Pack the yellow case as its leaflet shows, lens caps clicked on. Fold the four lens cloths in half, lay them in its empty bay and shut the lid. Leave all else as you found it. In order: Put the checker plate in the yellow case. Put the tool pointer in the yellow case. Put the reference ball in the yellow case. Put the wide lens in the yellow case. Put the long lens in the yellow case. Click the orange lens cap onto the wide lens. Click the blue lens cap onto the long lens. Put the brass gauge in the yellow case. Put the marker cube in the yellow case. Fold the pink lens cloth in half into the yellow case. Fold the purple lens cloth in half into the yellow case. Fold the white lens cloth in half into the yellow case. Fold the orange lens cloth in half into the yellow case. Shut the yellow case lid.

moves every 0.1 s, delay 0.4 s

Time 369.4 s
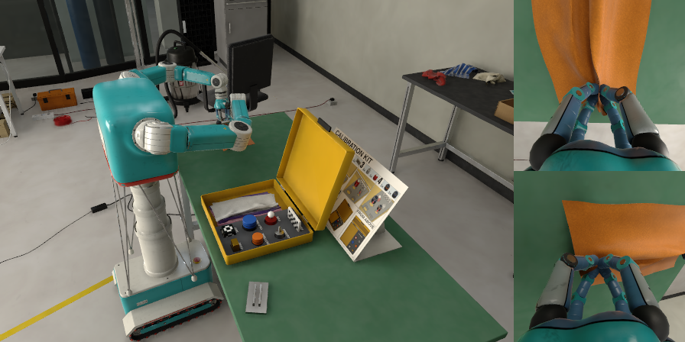C534 R468726663492597521541484590004t500489621i505500619m500506619r493500620e475679579 L453727702508597479460484410003t500507624i508500625m500491624r492500624e379671737

hold
hold
R499495500 L499496500
R499492499500500499500 L499493500
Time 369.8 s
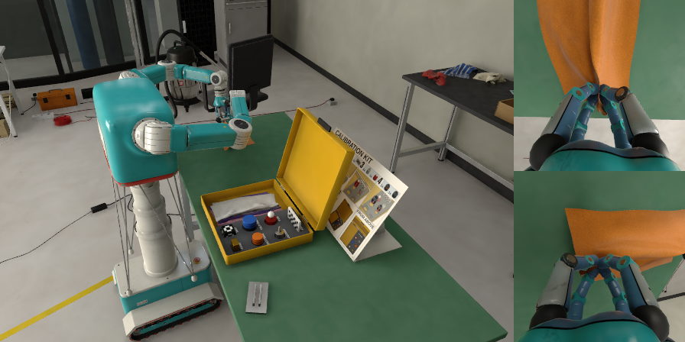C534 R468723663492598521541484590004t500489621i505500619m500506619r493500620e476678580 L452724702508597479460484410003t500507624i508500625m500491624r492500624e379669737

R499489499 L499489500501500500500
R499487499499500500500 L499486499
R499483500499500500500 L499482499501500501500
R499480500499500499500 L499480499501500501500
R498478499499500499500 L498479499501500500500
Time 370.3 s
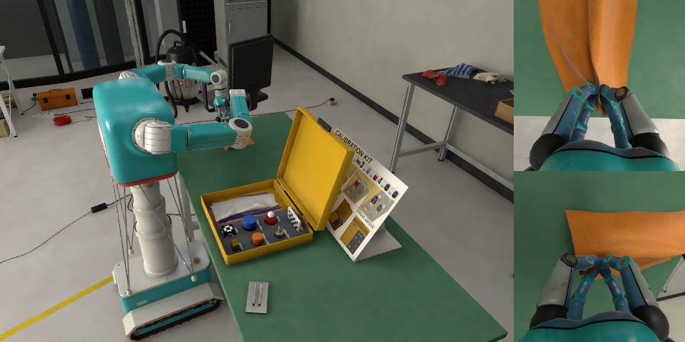C534 R468722663492598520541484590004t500489621i505500619m500506619r493500620e476677580 L452722702508597479460484410003t500507624i508500625m500491624r492500624e379669738

R497479498 L497479498501500500500
R495479498498500499500 L495479497502500501500
R493479496 L493479496502500501500
R489479494498500500500e502486500 L489479494502500501500
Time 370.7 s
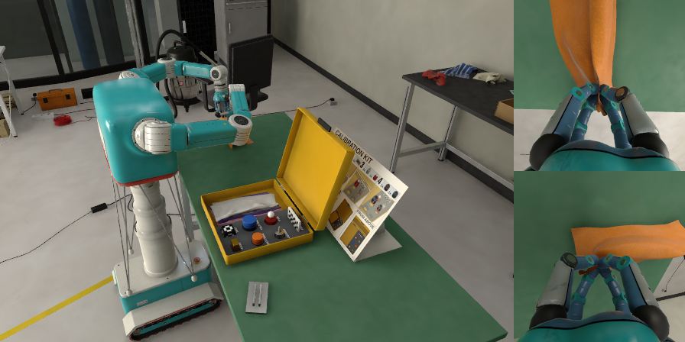C534 R468716663493598519540485590004t500489621i505500619m500506619r493500620e476673581 L452716702507598481460485410003t500507624i508500625m500491624r492500624e380665738

R486480492498500500500 L486480491
R483483491498500499500 L484483489502500501500
R480486489498501499500 L482486488
R477489486 L480490486501502501500
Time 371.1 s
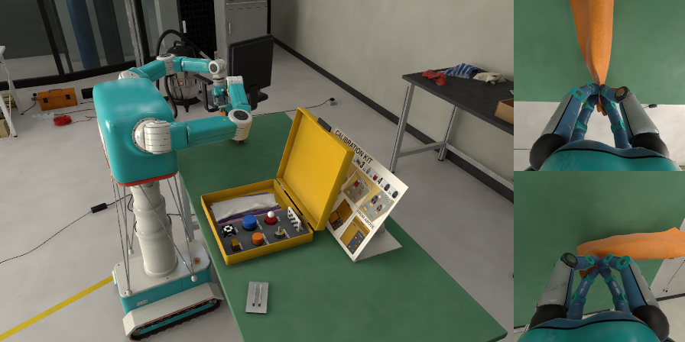C534 R466707662494598517540487591004t500489621i505500619m500506619r493500620e476669582 L450707701507598483460487409003t500507624i508500625m500491624r492500624e379661738

R475492483499502500500 L478492485
R474495482499502500500 L477494484501502500500
R475496483499502500500 L478496484501502500500
R477496485499502500500 L480497485500502500500
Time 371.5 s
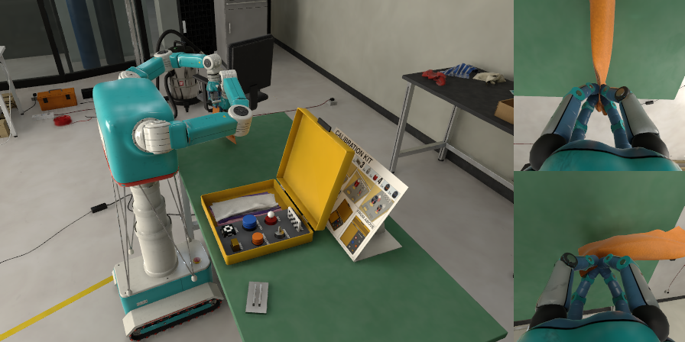C534 R459700658495599514541489591004t500489621i505500619m500506619r493500620e477664582 L444701697506599486460489409003t500507624i508500625m500491624r492500624e377657739

R481497488 L483497488500502501500
R486498491500501500500 L487497491
R490498493500501500500 L491497493500501500500
R494498496 L495498496
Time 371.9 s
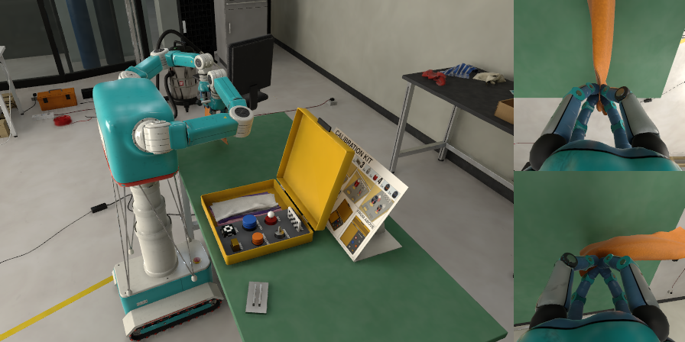C534 R449698651496599513543490590004t500489621i505500619m500506619r493500620e478665580 L434698691505599487457490410003t500507624i508500625m500491624r492500624e373655740

hold
hold
hold
hold
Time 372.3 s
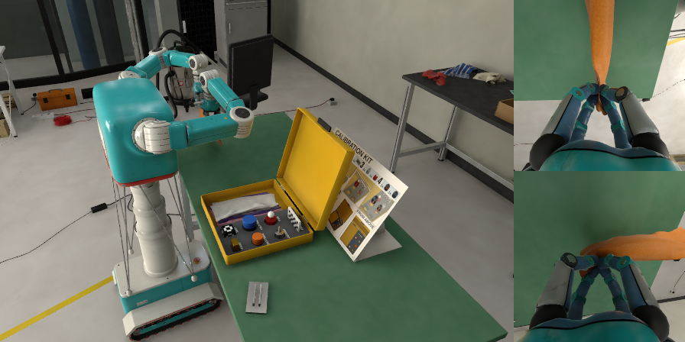C534 R443698647496599513545490589004t500489621i505500619m500506619r493500620e478665579 L429698687504599487456490411003t500507624i508500625m500491624r492500624e371654740

hold
hold
hold
hold
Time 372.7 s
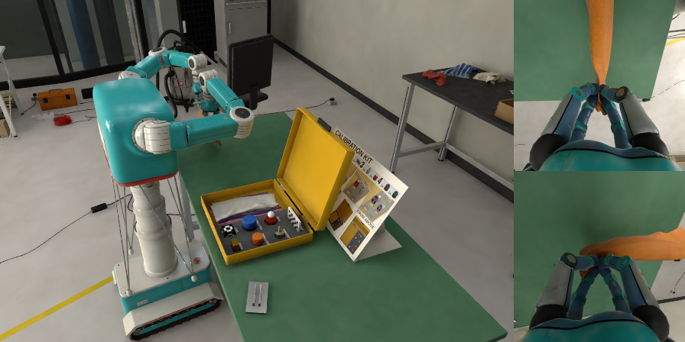C534 R442698647496599513545490589004t500489621i505500619m500506619r493500620e478665579 L428698687504599487455490411003t500507624i508500625m500491624r492500624e371654741

hold
hold
hold
hold
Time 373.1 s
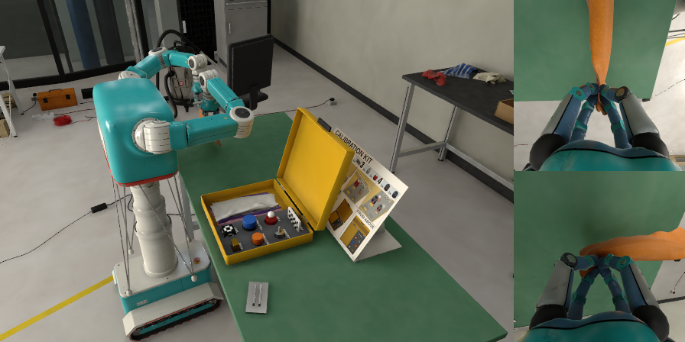C534 R442698647496599513545490589004t500489621i505500619m500506619r493500620e478665579 L428698687504599487455490411003t500507624i508500625m500491624r492500624e371654741

hold
hold
B500500496
B499500488
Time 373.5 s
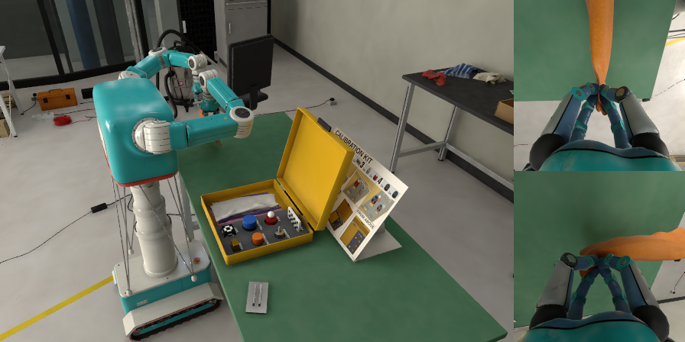C534 R442698647496599513545490589004t500489621i505500619m500506619r493500620e478665579 L428698687504599487455490411003t500507624i508500625m500491624r492500624e371654741

B499500476
R499498498 B499500466
L500499499 B498498458
B498497451
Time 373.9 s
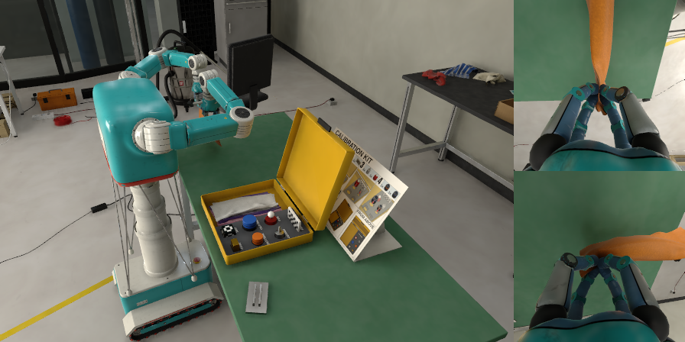C534 R442698647496599513545490589004t500489621i505500619m500506619r493500620e478665579 L428698687504599487455490411003t500507624i508500625m500491624r492500624e371654741

B498496443
L501499499 B498494436
R500499499 B497492429
B497490425
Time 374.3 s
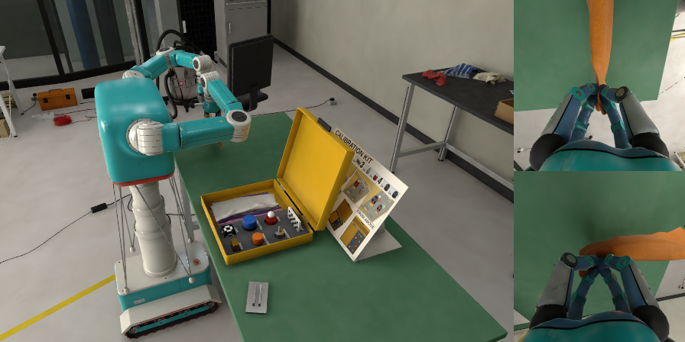C534 R445697641497599513553490584004t500489621i505500619m500506619r493500620e475665570 L435698682503599486448490415003t500507624i508500625m500490624r492500624e383655741

Ri484500490 B497488420
B497485418
Rt500512493 B498483415
Rr517500489 B499480413
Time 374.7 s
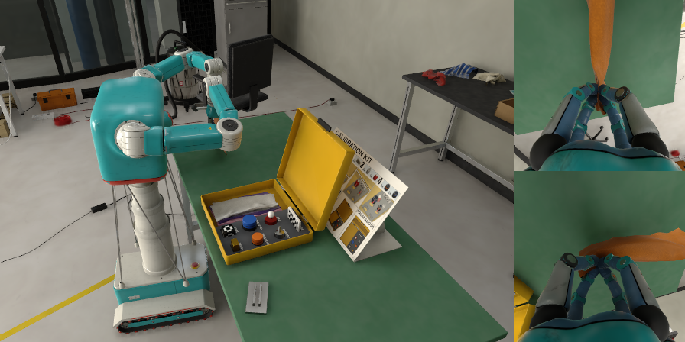C534 R450697630499599514565490575004t500489621i505500619m500506619r493500620e468665553 L446698672501599486435490424003t500507624i508500625m500490624r492500624e407655737

R500499499 B499478415
Ri484500489 B499475417
L499498500 B500473420
B501470428
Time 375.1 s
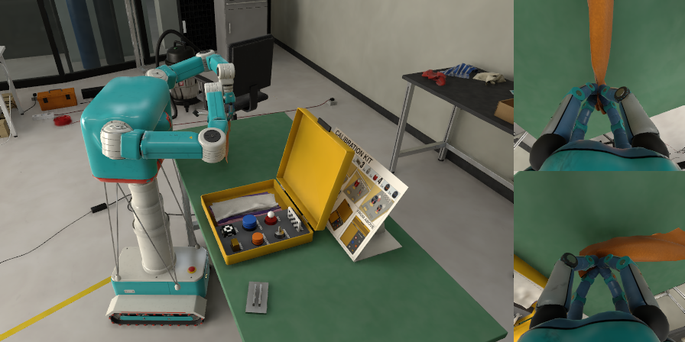C534 R453698611503599513582490557003t500490621i505500619m500506619r493500620e453665534 L461698653497599486418490443003t500507624i508500625m500490624r492500624e436655727

B502468438
B501466449
B501463464
B500462465
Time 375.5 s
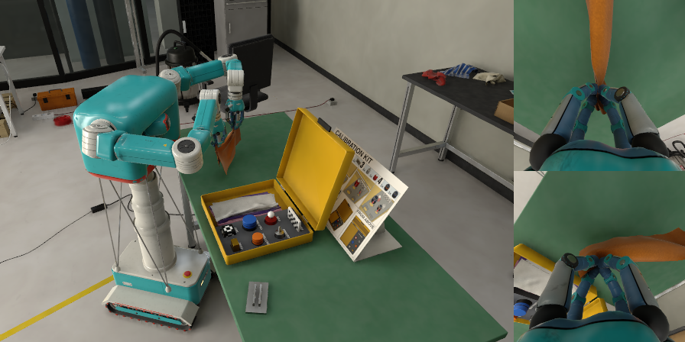C534 R453697592506599512593490536003t500490621i505500619m500506619r493500620e435665518 L470698631494599487407490464003t500507624i508500625m500490624r492500624e464655709

B500460470
B500459477
L499499501 B500458486
hold
